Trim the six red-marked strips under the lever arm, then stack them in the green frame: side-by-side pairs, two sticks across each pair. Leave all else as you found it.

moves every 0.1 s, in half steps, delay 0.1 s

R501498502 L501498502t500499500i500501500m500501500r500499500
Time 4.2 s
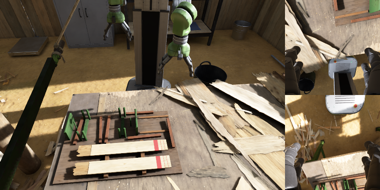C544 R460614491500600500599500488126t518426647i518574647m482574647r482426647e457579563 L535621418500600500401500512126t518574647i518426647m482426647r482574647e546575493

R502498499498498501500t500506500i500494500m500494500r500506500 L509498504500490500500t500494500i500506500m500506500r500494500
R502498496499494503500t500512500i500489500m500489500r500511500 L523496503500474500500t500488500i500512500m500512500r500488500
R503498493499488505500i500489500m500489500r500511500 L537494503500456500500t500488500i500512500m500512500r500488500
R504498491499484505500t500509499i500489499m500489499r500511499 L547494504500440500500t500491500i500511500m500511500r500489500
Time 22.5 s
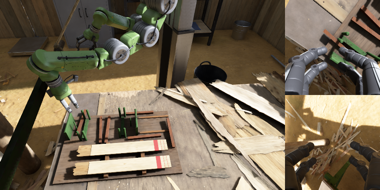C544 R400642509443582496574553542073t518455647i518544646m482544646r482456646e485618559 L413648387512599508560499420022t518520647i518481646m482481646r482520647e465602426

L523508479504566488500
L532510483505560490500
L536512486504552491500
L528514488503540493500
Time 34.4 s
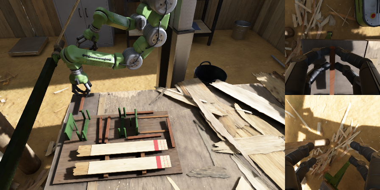C544 R400642509443582496574553542073t518455647i518544646m482544646r482456646e485618559 L411670433500600501600500509007t518511646i518488645m482488645r482511646e480628453

L498524497
L498518497
L498512497
hold
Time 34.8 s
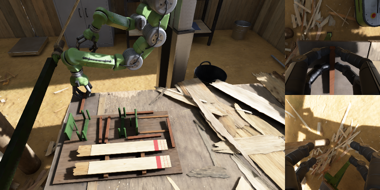C544 R400642509443582496574553542073t518455647i518544646m482544646r482456646e485618559 L411674432500600501600500508007t518511646i518488645m482488645r482511646e481629453

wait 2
Lt500495498i500507497m500507497r500493497
Lt500501500i500501500m500501500r500499500
Li500499500m500499500r500501500
Lt500502500i500498500m500498500r500502500
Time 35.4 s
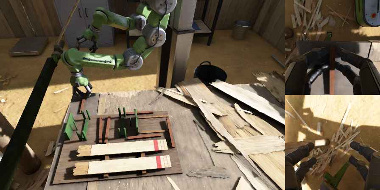C544 R400642509443582496574553542073t518455647i518544646m482544646r482456646e485618559 L411674433500600501600500508009t518512646i518487646m482488646r482512646e481630453

Lt500502500i500498500m500498500r500502500
Li500498500
Li500499500m500499500r500501500
Lt500502500m500498500r500502500
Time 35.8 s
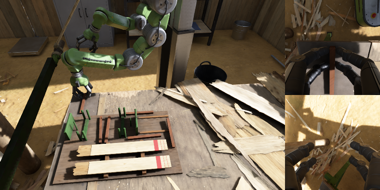C544 R400642509443582496574553542073t518455647i518544646m482544646r482456646e485618559 L411674433500600501600500508013t518514646i518485646m482486646r482514646e481630453

L500492496i500499500r500502500
L502468492i500499501m500498501
L508440481500498500500t500501501i500498501
L514418468
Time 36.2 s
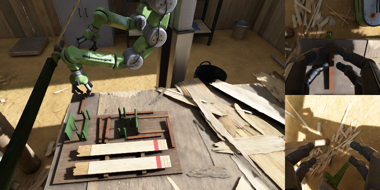C544 R400642509443582496574553542073t518455647i518544646m482544646r482456646e485618559 L412669432500600501600500508016t518516646i518484646m482484646r482516646e481629453

L527418451499496498500t500501500r500501500
L542434430
L554460411501496497500
L559484401502496499500
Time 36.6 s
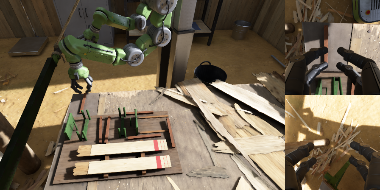C544 R400642509443582496574553542073t518455647i518544646m482544646r482456646e485618559 L419653421500600500599500510018t518517646i518483647m482483647r482517646e482621450

L560500398500496500500
L562508397499496498500
L563514399499496498500
L561522403499496498500
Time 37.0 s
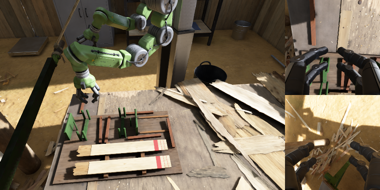C544 R400642509443582496574553542073t518455647i518544646m482544646r482456646e485618559 L432652400500600501599500513018t518517646i518483647m482483647r482517646e487617443

L552538415499496498500
L538554435
L523560456497498499500
L511552475
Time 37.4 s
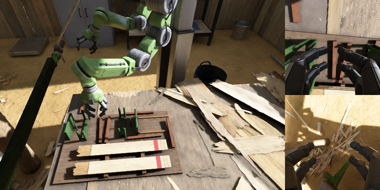C544 R400642509443582496574553542073t518455647i518544646m482544646r482456646e485618559 L443659385500600501599500515018t518517646i518483647m482483647r482517646e490620437

L504536488
L501520495500500500500
hold
hold
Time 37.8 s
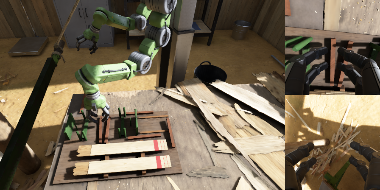C544 R400642509443582496574553542073t518455647i518544646m482544646r482456646e485618559 L444664383500600500599500516018t518517646i518483647m482483647r482517646e491624436

hold
hold
L497522495i500501500m500501500
L497538495t500497499i500506498m500506498r500495499
L497542495t500499500i500501500m500501500r500499500
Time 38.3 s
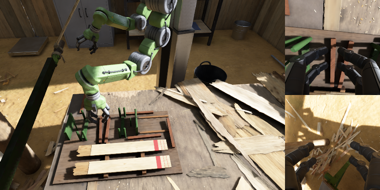C544 R400642509443582496574553542073t518455647i518544646m482544646r482456646e485618559 L444666383500600500599500516018t518517646i518483647m482483647r482517646e491624436

L497532495i500499500m500499500
L498520497t500501501r500502501
hold
hold
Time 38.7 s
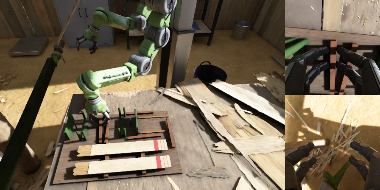C544 R400642509443582496574553542073t518455647i518544646m482544646r482456646e485618559 L444671383500600500599500516017t518517647i518484646m482484646r482516647e491627437

Lt500495500i500504500m500505500r500495500
Lm500505500
Li500504500
Lt500498499i500503499m500503499r500496499
Lt500494497i500509496m500509496r500491496
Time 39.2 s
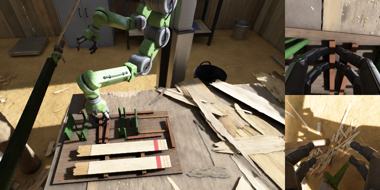C544 R400642509443582496574553542073t518455647i518544646m482544646r482456646e485618559 L444671383500600500599500516010t518512647i518486647m482487647r482513647e492627437

Lt500491496i500514494m500514494r500486494
L503494498i500512495m500513494r500487494
L513472499t500491496i500513495m500514494r500486494
L527448502
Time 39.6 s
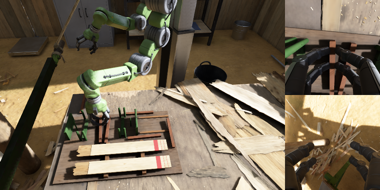C544 R400642509443582496574553542073t518455647i518544646m482544646r482456646e485618559 L445669383500600500599500516007t518511646i518488646m482488646r482512646e492626437

L543428505t500490496m500514494r500485494
L562428509502502499500i500514494r500485493
L580440513
L598462516501502497500
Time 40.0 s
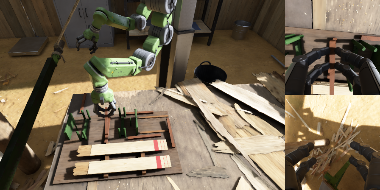C544 R400642509443582496574553542073t518455647i518544646m482544646r482456646e485618559 L455655385499600500599501515007t518511646i518488646m482488646r482511646e496621439

L606480518501502497500
L609496518t500491496i500513494r500486494
L611504517502502496500
L612508519502504496500
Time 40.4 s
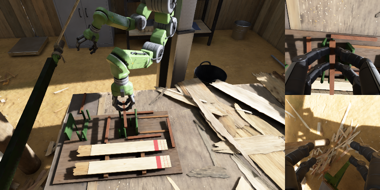C544 R400642509443582496574553542073t518455647i518544646m482544646r482456646e485618559 L478650389500600500599501514007t518511646i518488646m482488646r482511646e507617449

L612508519
L610510520501502497500
L610516520501502497500
Re515502514 L609528518501504497500e512482570
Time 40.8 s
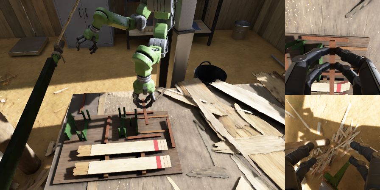C544 R400642509443582496574553542073t518455647i518544646m482544646r482456646e485618559 L501650394500600500599500512007t518511646i518488645m482488646r482511646e515616460

L606540518
L602550518501502497500
L597558518501502497500
L588560515501502497500
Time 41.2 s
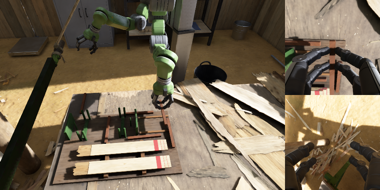C544 R400642509443582496574553542073t518455647i518544646m482544646r482456646e485619559 L523658398500600500600500510007t518511646i518488645m482488646r482511646e516616469

L574556511
L556548508
L536540506
L521528504
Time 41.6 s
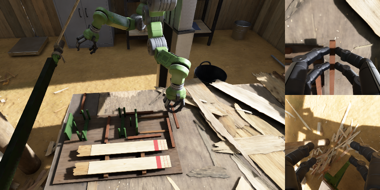C544 R400642509443582496574553542073t518455647i518544646m482544646r482456646e485619559 L537668401501600500600499509007t518511646i518488645m482488646r482511646e514620471

L509514499
hold
hold
hold
L498508497500502500500
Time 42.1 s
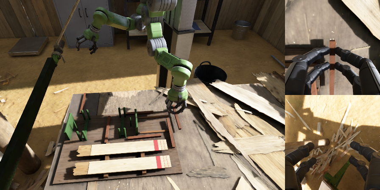C544 R400642509443582496574553542073t518455647i518544646m482544646r482456646e485619559 L539670402501600500600499509007t518511646i518488645m482488646r482511646e514621471

L496512498
L496518498500502500500
L498522497
L498520497
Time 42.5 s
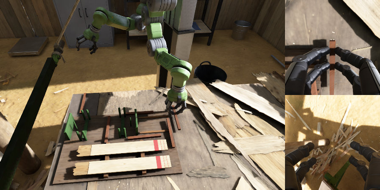C544 R400642509443582496574553542073t518455647i518544646m482544646r482456646e485619559 L538671402501600500600499508007t518511646i518488645m482488646r482511646e514621472

L498516497
L501510497
hold
hold
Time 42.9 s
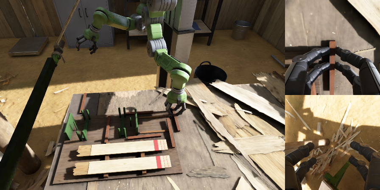C544 R400642509443582496574553542073t518455647i518544646m482544646r482456646e485619559 L538674402501600500600499508007t518511646i518488645m482488646r482511646e514622472

hold
L498504497
Lt500494497i500510496m500510496r500490496
Lt500498499i500503499m500504499r500496499
Lt500501500i500499500m500499500r500501500
Lt500501500m500499500r500501500
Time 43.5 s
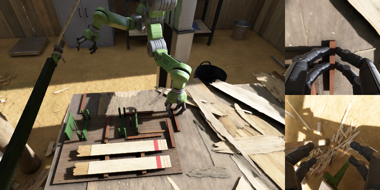C544 R400642509443582496574553542073t518455647i518544646m482544646r482456646e485619559 L538674402501600500600499508007t518512646i518488646m482488646r482512646e514623472

Lt500502500i500498500m500498500r500502500
Lt500502500i500498500m500498500r500502500
Lt500502500i500498500m500498500
Lt500502500r500502500
L498500497t500502500m500498500r500502500
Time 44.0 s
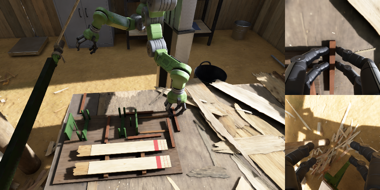C544 R400642509443582496574553542073t518455647i518544646m482544646r482456646e485619559 L538674402501600500600499508013t518514646i518485646m482485646r482514646e514623472

L492480495i500499500r500502500
L481456492t500501500
L466430486r500501500
L450418479t500501500
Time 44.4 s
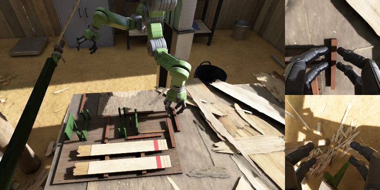C544 R400642509443582496574553542073t518455647i518544646m482544646r482456646e485619559 L537669401501600500600499508016t518516646i518484646m482484646r482516647e514621472

L429424471501502502500
L409444466
L397470461
L391490458501502502500
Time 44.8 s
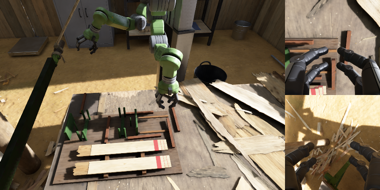C544 R400642509443582496574553542073t518455647i518544646m482544646r482456646e485619559 L523654397501600500600499507017t518517646i518484646m482483646r482517647e516615467

L388502458
L388504458501502502500
L388506458
L386510459
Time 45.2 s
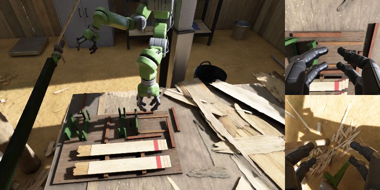C544 R400642509443582496574553542073t518455647i518544646m482544646r482456646e485619559 L500651389502600500600498506017t518517646i518484646m482483646r482517647e514615457

L388518458499502503500
L388526458
L391536458
L397544461
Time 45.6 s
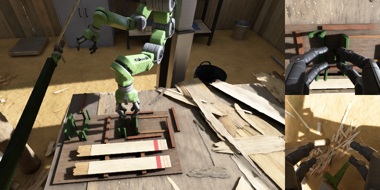C544 R400642509443582496574553542073t518455647i518544646m482544646r482456646e485619559 L477654381501600501600499505017t518517646i518484646m482483646r482517647e506617444

L409546466499502503500
L426544470
L447538478
L465532484
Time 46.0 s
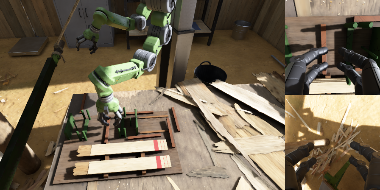C544 R400642509443582496574553542073t518455647i518544646m482544646r482456646e485619559 L459661375501600501600499504017t518517646i518484646m482483646r482517647e496620434

L482522490
hold
hold
hold
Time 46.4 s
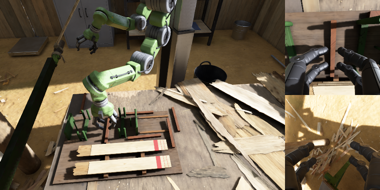C544 R400642509443582496574553542073t518455647i518544646m482544646r482456646e485619559 L454665373500600501600500504017t518517646i518484646m482483646r482517647e494621432

hold
hold
L499508494
hold
hold
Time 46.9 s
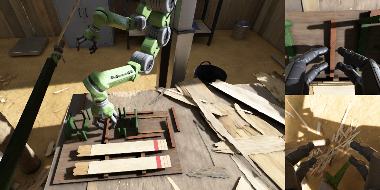C544 R400642509443582496574553542073t518455647i518544646m482544646r482456646e485619559 L454665373500600500600500504017t518517646i518484646m482483646r482517647e494621432

hold
L498522497t500502500i500497500m500497500r500502500
L498536497
L498540497m500498500r500502500
L498532497
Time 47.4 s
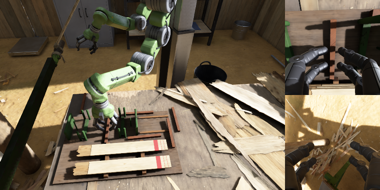C544 R400642509443582496574553542073t518455647i518544646m482544646r482456646e485619559 L454668373500600501600500504021t518519646i518482646m482482646r482518647e494623433

hold
L498510497
hold
hold
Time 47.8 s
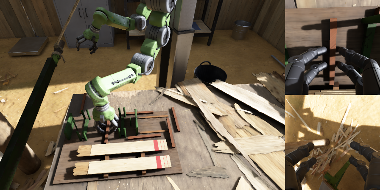C544 R400642509443582496574553542073t518455647i518544646m482544646r482456646e485619559 L454671373500600500600500504022t518519646i518481646m482481646r482519647e495624433

Lt500498500i500501500m500502500r500497500
Lt500496500i500504500m500505500r500495500
hold
Lt500496500m500505500r500495500
Lt500496500i500504500m500504500r500496500
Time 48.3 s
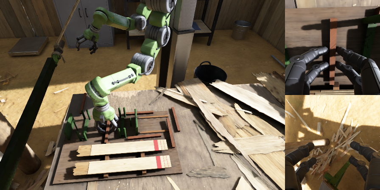C544 R400642509443582496574553542073t518455647i518544646m482544646r482456646e485619559 L454671373500600500600500504016t518516646i518484646m482485646r482515647e495624433

Lt500496500
Li500504501
Lt500499499i500502499m500504498r500495498
Lt500495498i500508497m500511496r500489496
Lt500491496i500513494m500516493r500484493
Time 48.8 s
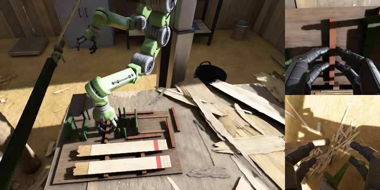C544 R400642509443582496574553542073t518455647i518544646m482544646r482456646e485619559 L454671373500600500600500504010t518512646i518487647m482487647r482513647e495624433

L500502496t500490496i500513494
L505484497i500513494m500516493r500484493
L513462499m500515493
L527438502
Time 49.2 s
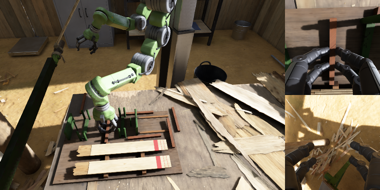C544 R400642509443582496574553542073t518455647i518544646m482544646r482456646e485619559 L455670373500600500600500504007t518511646i518488645m482488646r482511646e495623433

L541424506500498500500i500512495r500485493
L556424508
L571434509
L587454513
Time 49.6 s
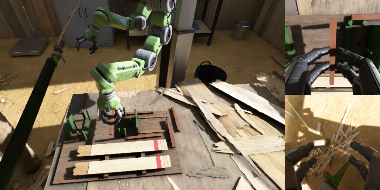C544 R400642509443582496574553542073t518455647i518544646m482544646r482456646e485619559 L463655375499600500600501505007t518511646i518488645m482488646r482511646e499618435

L596474517502498499500
L602492518
L604502517
L606506518502498496500
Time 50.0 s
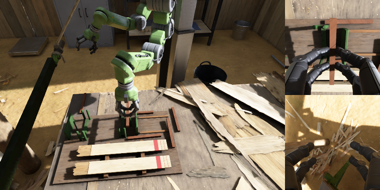C544 R400642509443582496574553542073t518455647i518544646m482544646r482456646e485619559 L483647379499600499600501506007t518511646i518488645m482488646r482511646e507613443

L606508518
L606510518
L605514519
Re515502514 L605522519502498499500e518486552
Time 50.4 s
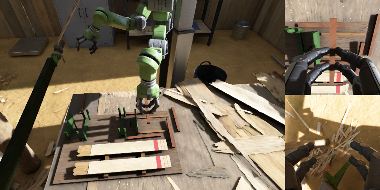C544 R400642509443582496574553542073t518455647i518544646m482544646r482456646e485619559 L505647383499600500600501507007t518511646i518488645m482488646r482511646e514613451

L602534518
L598546516501498497500
L594558516e505518535
L586564516e501516529
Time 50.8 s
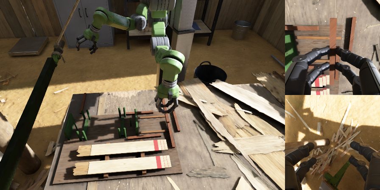C544 R400642509443582496574553542073t518455647i518544646m482544646r482456646e485619558 L526652388499600500600501508007t518511646i518488645m482488646r482511646e517613457

L579566515501498497500
L567560511
L556552508
L538544505
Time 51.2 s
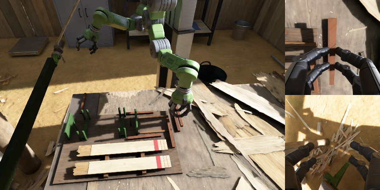C544 R400642509443582496574553542073t518455647i518544646m482544646r482456646e485619558 L542664391500600500600500509007t518511646i518488645m482488646r482511646e518617459

L524532502
L512520500
hold
hold
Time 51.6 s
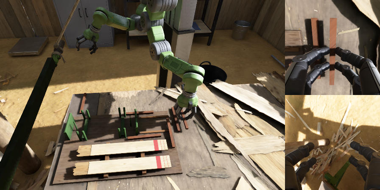C544 R400642509443582496574553542073t518455647i518544646m482544646r482456646e485619558 L549671392500600500600500509007t518511646i518488645m482488646r482511646e518620459

hold
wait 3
L499502498
hold
hold
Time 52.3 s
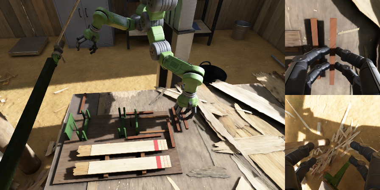C544 R400642509443582496574553542073t518455647i518544646m482544646r482456646e485619558 L549670392500600500600500509007t518511646i518488645m482488646r482511646e518620460

hold
L500506496
L501510495
L500518496501500502500
L501522497
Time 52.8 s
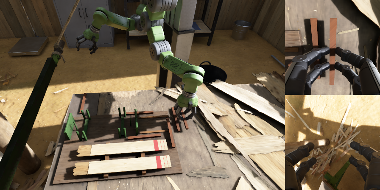C544 R400642509443582496574553542073t518455647i518544646m482544646r482456646e485619558 L549671392500600500600500509007t518511646i518488645m482488646r482511646e518620459

L499522498
L499518498
hold
hold
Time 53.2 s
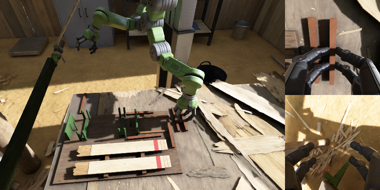C544 R400642509443582496574553542073t518455647i518544646m482544646r482456646e485619558 L549674392500600501600500509007t518511646i518488645m482488646r482511646e518621459

hold
Lt500495498i500506498m500507498r500492497
Lt500501500i500501500m500501500r500499500
Li500499500m500499500r500501500
Lt500502500i500499500m500499500r500502500
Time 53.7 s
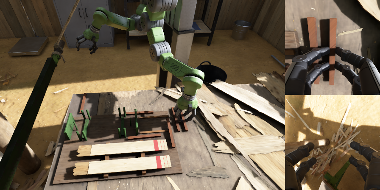C544 R400642509443582496574553542073t518455647i518544646m482544646r482456646e485619558 L549674392500600501600500509008t518512646i518487646m482488646r482512647e518621460

Lt500502500i500498500m500498500r500502500
Lt500502500i500498500r500502500
hold
Lt500501500m500498500r500503500
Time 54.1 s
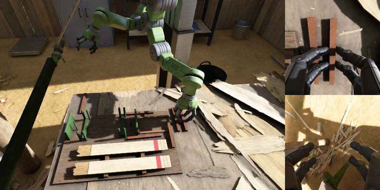C544 R400642509443582496574553542073t518455647i518544646m482544646r482456646e485619558 L549674392500600501600500509014t518515646i518485646m482485647r482515647e518621460

Lt500502500i500499500
Lm500498500
R504494491498500501500 L496492493500504500500i500499501
R515478482496500505500 L489472490500510500500
R523458468490500511500 L478448483500520500500
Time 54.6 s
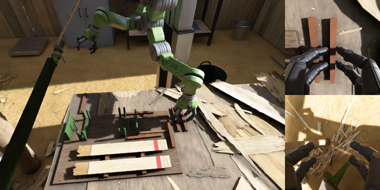C544 R401641508443582496573554542073t518455647i518544646m482544646r482456646e485619558 L548673392500600500600500507017t518517646i518484646m482483647r482517647e518621459

R523440453483498518500e520492525 L463432473500532500500i500499500e497480507
R511428440478498522500 L443432460500542500500
R491426431475498524500 L427448448502548499500
R471432429473498525500 L413468440503554501500
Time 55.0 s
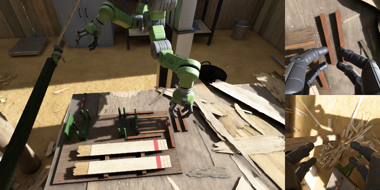C544 R404627498432572485565568535073t518455647i518544646m482544646r482456646e485618559 L539659386500600500598500483018t518517646i518483647m482483647r482517647e518617456

R457440428473498525500 L408486436501558502500e492466475
R450448437477498523500 L406498437499560503500e491474473
R451458446481498519500 L406504437499560503500e486480469
R459472459488500514500 L406506437499560503500
